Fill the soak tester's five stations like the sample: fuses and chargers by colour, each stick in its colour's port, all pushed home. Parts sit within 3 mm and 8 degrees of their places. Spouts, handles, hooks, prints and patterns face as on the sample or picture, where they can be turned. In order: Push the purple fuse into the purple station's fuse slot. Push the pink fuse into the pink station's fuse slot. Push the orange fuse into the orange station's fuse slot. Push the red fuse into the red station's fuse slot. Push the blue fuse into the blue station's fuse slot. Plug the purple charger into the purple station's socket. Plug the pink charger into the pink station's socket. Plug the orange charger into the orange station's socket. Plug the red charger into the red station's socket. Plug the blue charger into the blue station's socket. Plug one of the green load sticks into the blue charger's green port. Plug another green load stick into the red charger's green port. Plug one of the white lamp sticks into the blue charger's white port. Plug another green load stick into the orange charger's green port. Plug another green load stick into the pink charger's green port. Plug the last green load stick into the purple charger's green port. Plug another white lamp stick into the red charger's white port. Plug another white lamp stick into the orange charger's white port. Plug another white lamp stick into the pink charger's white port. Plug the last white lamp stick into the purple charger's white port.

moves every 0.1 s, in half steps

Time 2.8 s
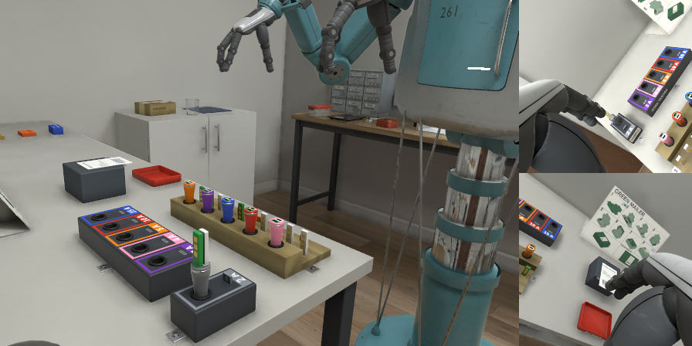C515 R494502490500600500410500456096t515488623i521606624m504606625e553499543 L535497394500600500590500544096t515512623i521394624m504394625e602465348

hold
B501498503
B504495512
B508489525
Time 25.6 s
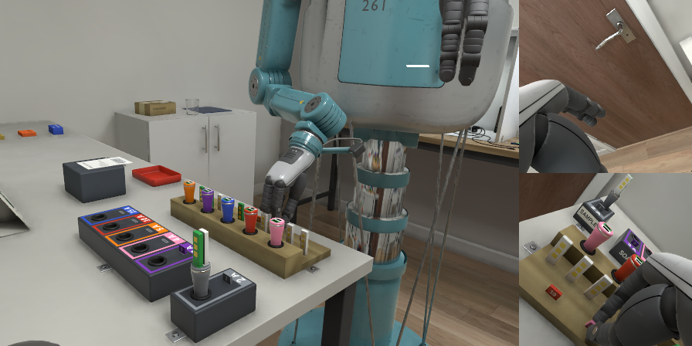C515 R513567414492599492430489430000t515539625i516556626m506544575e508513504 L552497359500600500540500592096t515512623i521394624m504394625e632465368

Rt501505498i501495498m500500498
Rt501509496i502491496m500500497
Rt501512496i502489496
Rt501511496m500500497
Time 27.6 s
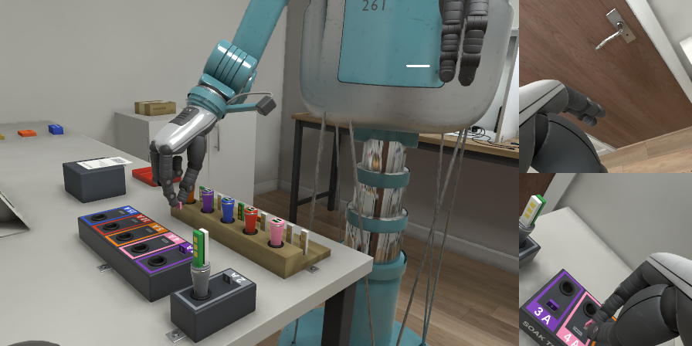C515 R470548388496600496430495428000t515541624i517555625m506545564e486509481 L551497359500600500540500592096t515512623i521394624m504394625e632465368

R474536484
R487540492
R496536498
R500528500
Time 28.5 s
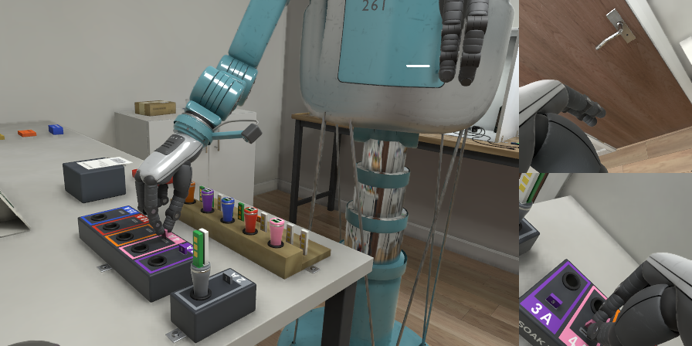C515 R466558386496600496430495428000t515541624i517555625m506545564e486509480 L552497359500600500540500592096t515512623i521394624m504394625e632465368

hold
hold
R500500500500504500500
R501502502500506500500
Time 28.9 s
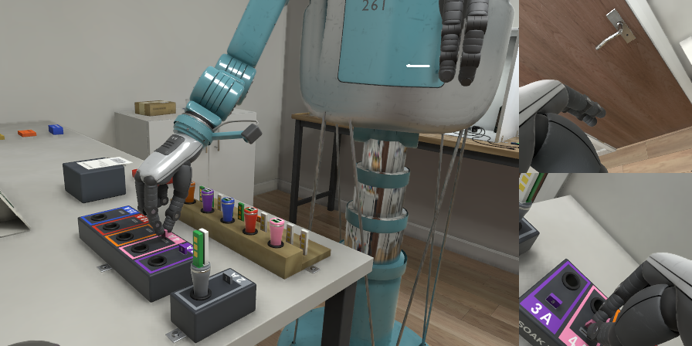C515 R466558386496600496430495429000t515541624i517555625m506545564e486509479 L552497359500600500540500592096t515512623i521394624m504394625e632465368

R501504502
R501504502500502500500
R500504500
R500506500
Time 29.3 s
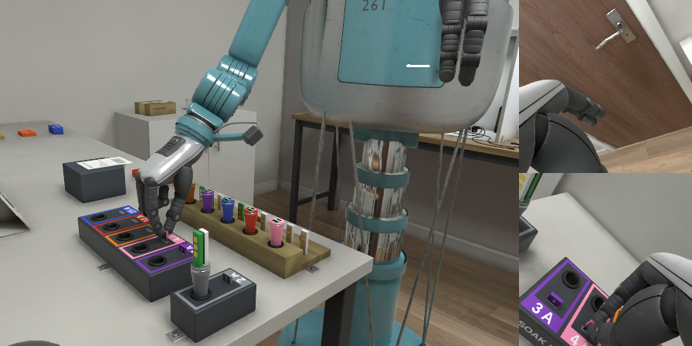C515 R467559387496600496428495431000t515541624i517555625m506545564e487509479 L552497359500600500540500592096t515512623i521394624m504394625e632465368

R498506501
R500508503
Rt503510496m500501499
hold
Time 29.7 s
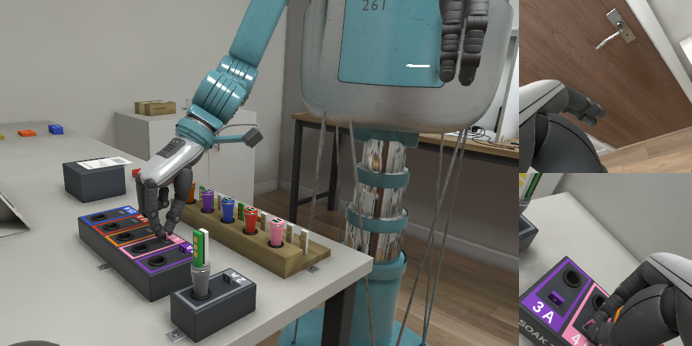C515 R467559387496600496428494431000t515541624i517555625m506545563e487509479 L552497359500600500540500592096t515512623i521394624m504394625e632465368

hold
Rt503518493i503482492m500499501
R498506501502500499500t504528486i506472484
R498508501505500496500t505530484i506469482
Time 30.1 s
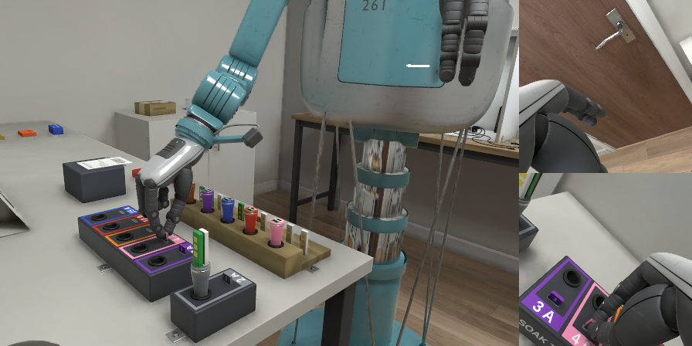C515 R466560387496600496428494431000t516542623i517554625m506545564e487509479 L552497359500600500540500592096t515512623i521394624m504394625e632465368

R501512502505500494500m500500499
R502518503i506470483
R504522505
R504524505
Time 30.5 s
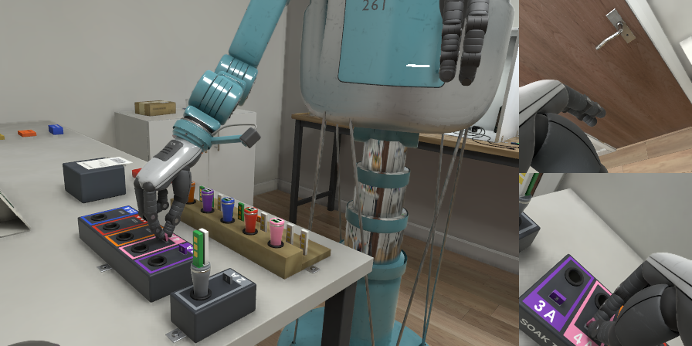C515 R467560387499600497428497431000t516542623i516554625m506545563e487509478 L552497359500600500540500592096t515512623i521394624m504394625e632465368

R504526505
R502526506
Rt504530484
R502522503
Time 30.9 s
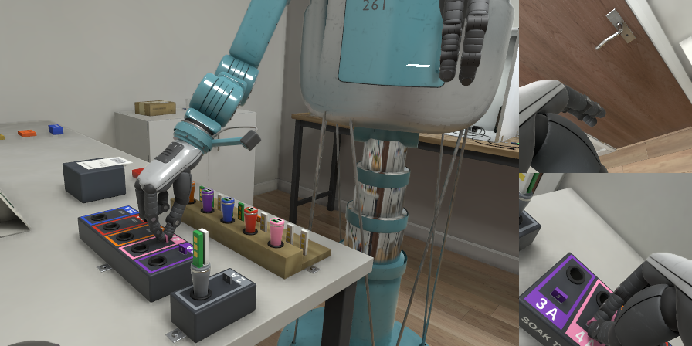C515 R467561387498600497428497431000t516542623i517554625m506545563e487509479 L552497359500600500540500592096t515512623i521394624m504394625e632465368

hold
hold
R501514502t502516494i503484493
R500506500t501500500i500499500
R500502500t500499500i500501500
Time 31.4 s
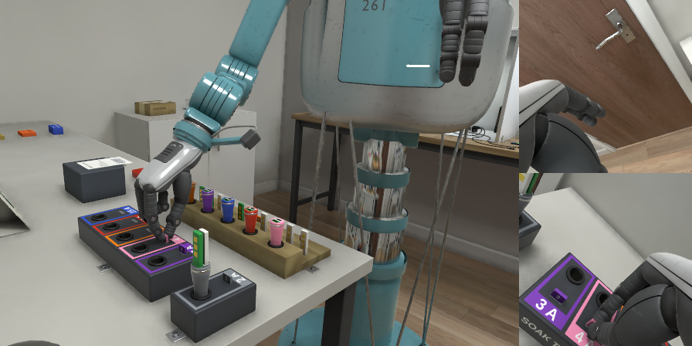C515 R467561387499600498428498431000t515540624i516555625m506545563e487509478 L552497359500600500540500592096t515512623i521394624m504394625e632465368

R500500500t500499500i499502500
Rt500499499i500502499
R499496498t500498500i500502500
R499484498i500502500
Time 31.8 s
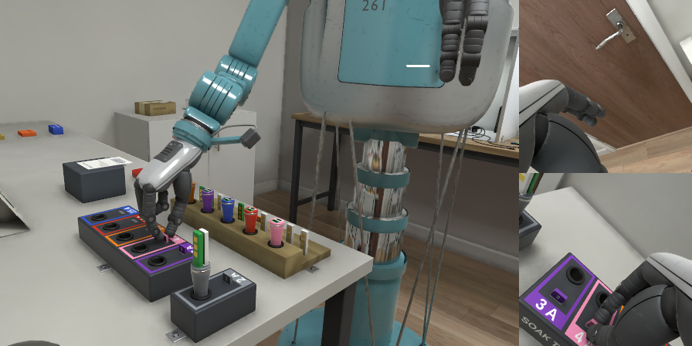C515 R467560387499600498428498431000t515538623i516558625m506545563e487509478 L552497359500600500540500592096t515512623i521394624m504394625e632465368

R501468502t500498500
R510452510501500502500t500498500m500500502
R524442522502500503500t500497500m500500504
R549456546502500506500t500497501i499501501m500499504
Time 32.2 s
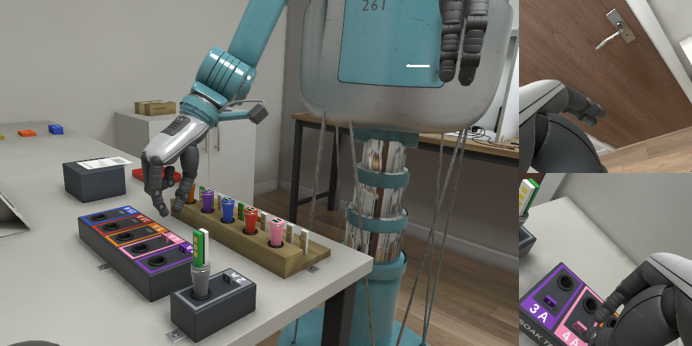C515 R470550390497600499428497430001t515536623i516559625m506544566e486509480 L551497359500600500540500592096t515512623i521394624m504394625e632465368

R569478568503500508500m500499507
R580494580503500508500t500498501i500501500m500500504e528512569
R583500580502500506500m500501504e531508569
R582502582502500506500m500500502e535506569
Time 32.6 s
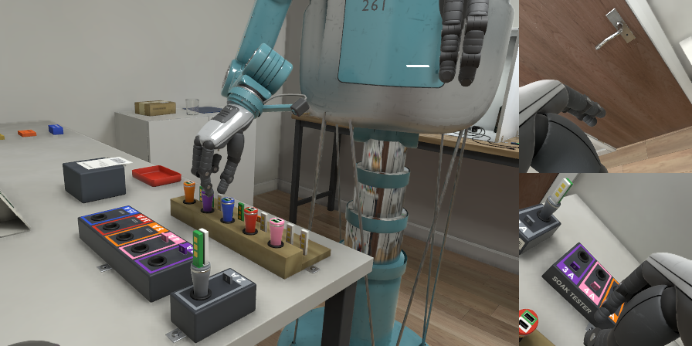C515 R486549406492600500429494430003t515533625i516560625m507544571e491511493 L552497359500600500540500592096t515512623i521394624m504394625e632465368

R580504580503500508500m500500502e540502565
R575518572503500508500m500500502e538498559
R565532562503500508500
R547550545503498508500m500500502
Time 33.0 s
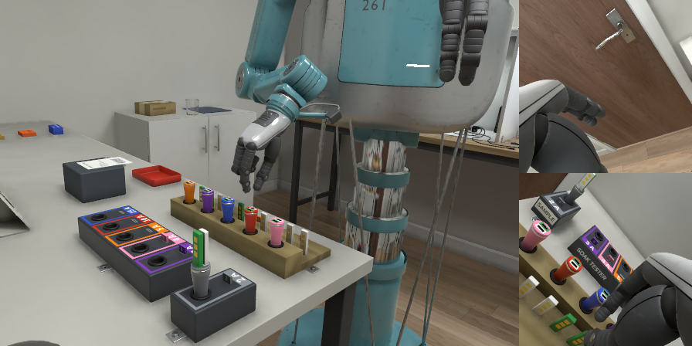C515 R501553421486599501429491430004t515533625i516560625m507544573e499511506 L552497359500600500540500592096t515512623i521394624m504394625e632465368

R528560529502498506500
R515560514502500506500
R507552507
R504540502501500502500
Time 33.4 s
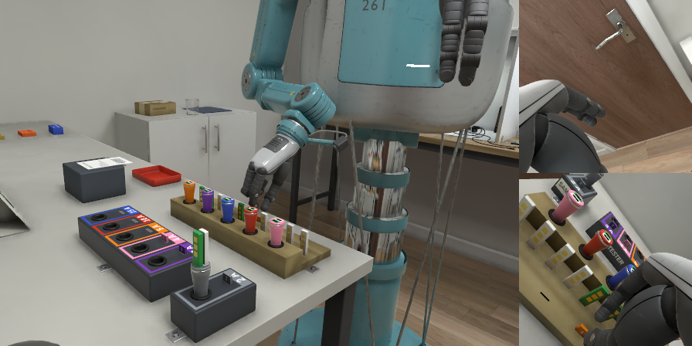C515 R503565424482598503430489430004t515533625i516560625m507544574e503511509 L552497359500600500540500592096t515512623i521394624m504394625e632465368

R500528500
R499514498
hold
hold
Rt500504500i500498500
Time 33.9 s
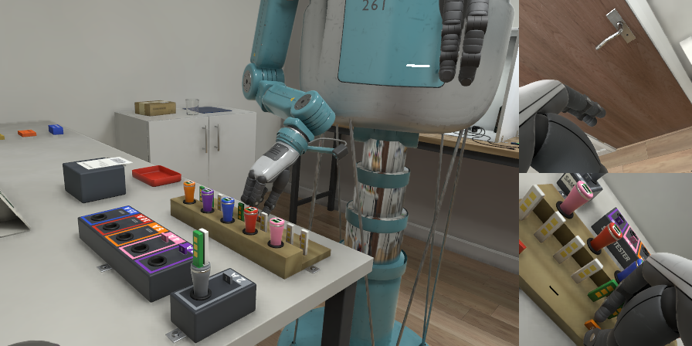C515 R503567424482598503430489430003t515533625i516560625m507544574e504511509 L552497359500600500540500592096t515512623i521394624m504394625e632465368

Rt500506500i500496500
Rt500506500i500496500
Rt500506500i500496500
Rt500505500i500496500
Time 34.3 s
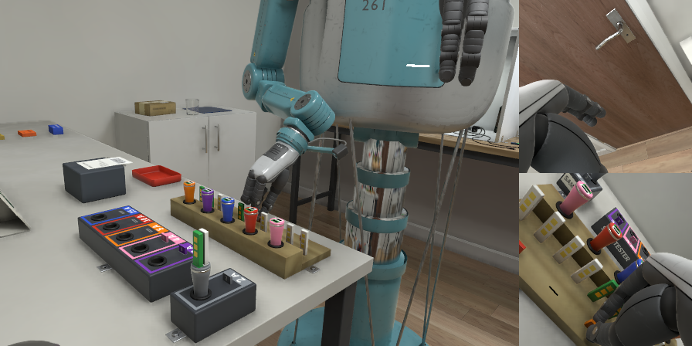C515 R503567424482598503430489430000t515540625i516556626m507544574e504511509 L552497359500600500540500592096t515512623i521394624m504394625e632465368

Rt500502499i500499499
Rt501506498i501495498m500500499
Rt501510496i502490496m500500497
Rt501512496i502488496
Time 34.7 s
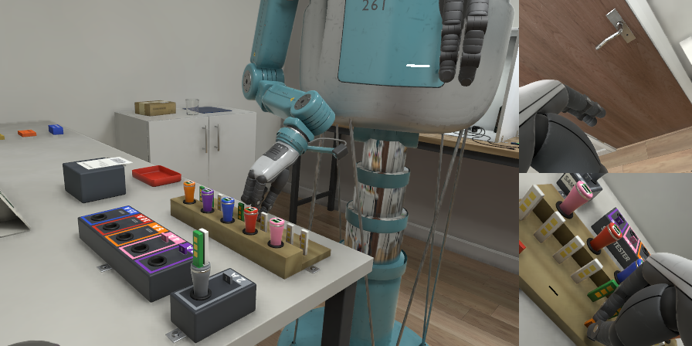C515 R503567424482598503430489430000t515541624i516555625m507544573e504511509 L552497359500600500540500592096t515512623i521394624m504394625e632465368

R500486500i502489496m500500497
R497468500m500500497e491500501
R492448496m500500497e486500498
R483432487m500500497e484500492
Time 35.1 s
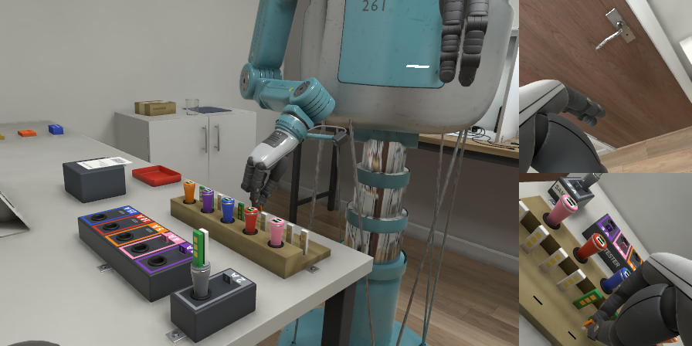C515 R502559423482598503430489430000t515541624i517555625m507544569e502511509 L552497359500600500540500592096t515512623i521394624m504394625e632465368

R458426473e475500479
R433434459502500499500t502511496m500500497e461500464
R414454446503498498500e452500451
R407474439m500500497e450496448
